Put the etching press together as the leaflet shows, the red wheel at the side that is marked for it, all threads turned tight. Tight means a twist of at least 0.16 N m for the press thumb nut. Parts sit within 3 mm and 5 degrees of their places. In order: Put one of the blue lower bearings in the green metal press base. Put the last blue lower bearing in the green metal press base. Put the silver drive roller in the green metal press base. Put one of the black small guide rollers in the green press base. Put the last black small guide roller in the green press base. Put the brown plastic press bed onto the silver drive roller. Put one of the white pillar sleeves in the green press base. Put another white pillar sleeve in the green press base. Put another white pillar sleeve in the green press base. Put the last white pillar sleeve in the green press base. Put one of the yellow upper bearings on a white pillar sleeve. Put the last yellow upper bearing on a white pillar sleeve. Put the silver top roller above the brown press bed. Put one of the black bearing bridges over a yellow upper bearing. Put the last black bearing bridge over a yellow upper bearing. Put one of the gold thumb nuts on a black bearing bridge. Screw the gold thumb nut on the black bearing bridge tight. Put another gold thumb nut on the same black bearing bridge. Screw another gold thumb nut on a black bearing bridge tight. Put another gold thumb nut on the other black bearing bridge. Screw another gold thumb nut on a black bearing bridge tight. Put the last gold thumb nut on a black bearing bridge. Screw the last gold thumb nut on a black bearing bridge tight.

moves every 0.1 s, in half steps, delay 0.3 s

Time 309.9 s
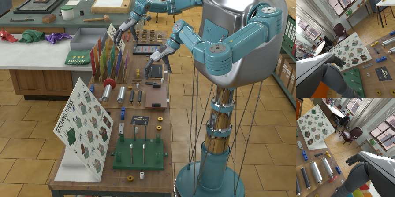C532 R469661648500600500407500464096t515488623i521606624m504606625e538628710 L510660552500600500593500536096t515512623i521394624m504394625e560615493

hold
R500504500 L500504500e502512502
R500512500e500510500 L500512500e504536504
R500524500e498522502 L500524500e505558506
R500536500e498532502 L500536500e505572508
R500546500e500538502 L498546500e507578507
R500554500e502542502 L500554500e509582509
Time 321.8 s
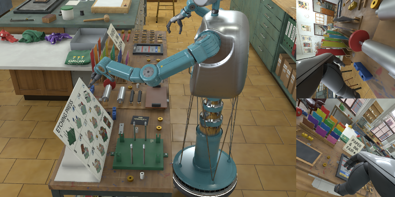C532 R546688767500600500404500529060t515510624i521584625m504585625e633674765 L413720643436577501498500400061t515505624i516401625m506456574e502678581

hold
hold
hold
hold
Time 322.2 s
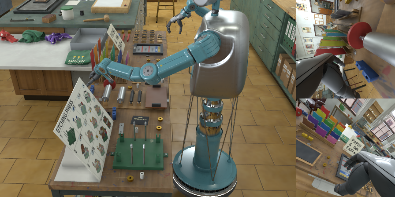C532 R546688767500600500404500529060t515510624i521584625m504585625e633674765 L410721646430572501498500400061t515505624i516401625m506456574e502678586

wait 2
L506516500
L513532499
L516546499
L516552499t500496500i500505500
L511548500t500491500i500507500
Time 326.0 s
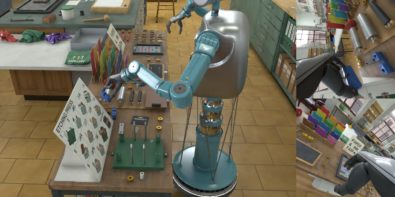C532 R546688767500600500404500529060t515510624i521584625m504585625e633674765 L447704578445572458561500421047t515496625i515411625m506455563e536671526

L519490459500488500500e487344501
L520488455500486500500e493368513
L532484435501480499500e513384516
L544478404501472499500e534396515
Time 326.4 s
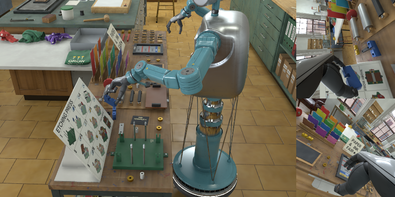C532 R546688767500600500404500529060t515510624i521584625m504585625e633674765 L453701563452572450572500430047t515496625i515411625m506455563e540646518

L550472388500466500500e546410513
L551472386500466500500
L552476388499466499500
L552474388499466499500
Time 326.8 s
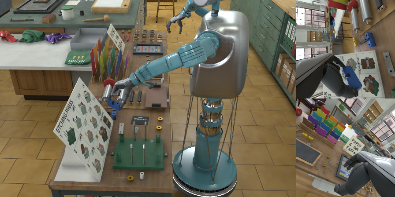C532 R546688767500600500404500529060t515510624i521584625m504585625e633674765 L460697549459572444581500441047t515496625i515411625m506455563e543620521

L551474389500466500500
L550474388500466500500
L550476388499466499500
L551480389499468499500
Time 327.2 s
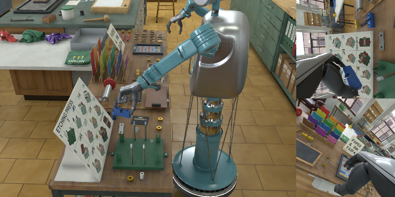C532 R546688767500600500404500529060t515510624i521584625m504585625e633674765 L473691521476572435594500465047t515496625i515411625m506455563e557604524

L542508406500472500500
L532542427500478500500
L518558458499488499500
L507554485e485538481
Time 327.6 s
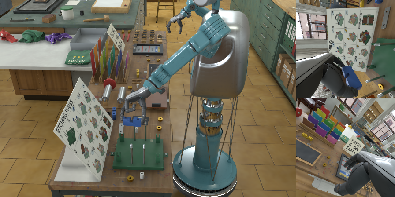C532 R546688767500600500404500529060t515510624i521584625m504585625e633674765 L483687500490572431599500486047t515496625i515411625m506455563e563599526

L501532499e487522490
L501512501
hold
hold
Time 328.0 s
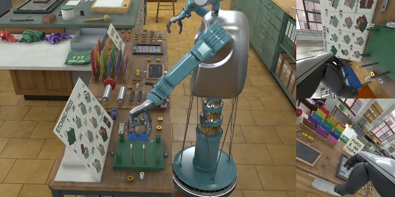C532 R546688767500600500404500529060t515510624i521584625m504585625e633674765 L488697490498572431600500496047t515496625i515411625m506455563e562607521

hold
hold
hold
L497508500
L494518500499498501500
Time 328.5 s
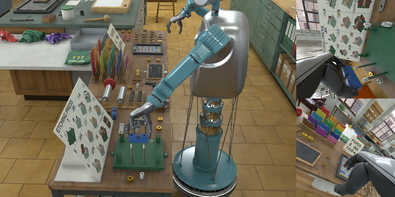C532 R546688767500600500404500529060t515510624i521584625m504585625e633674765 L488698490498572431600499496047t515496625i515411625m506455563e561608521

L494520500
L497516500
L500512500
L501512501
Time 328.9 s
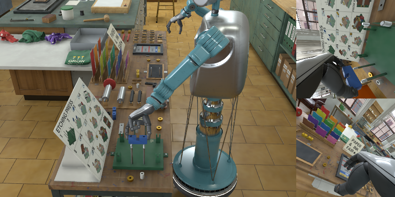C532 R546688767500600500404500529060t515510624i521584625m504585625e633674765 L487701490498572430600500497047t515496625i515411625m506455563e560611520

hold
L500502500
L500500500
L500500500
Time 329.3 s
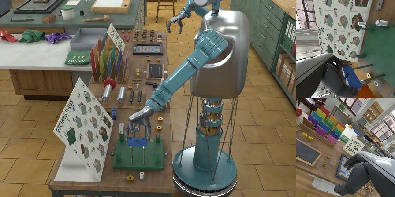C532 R546688767500600500404500529060t515510624i521584625m504585625e633674765 L487704490498572430600500497047t515496625i515411625m506455563e559612519

L500502500
L500510500
L500518500
L500520500
L500516500
L500508500
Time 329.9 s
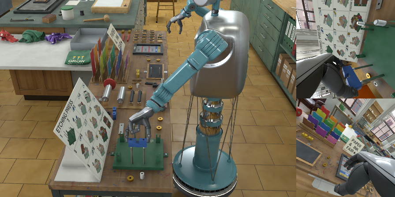C532 R546688767500600500404500529060t515510624i521584625m504585625e633674765 L487705490498571430600500497047t515496625i515411625m506455563e559613519

hold
hold
L500500500
L500494500
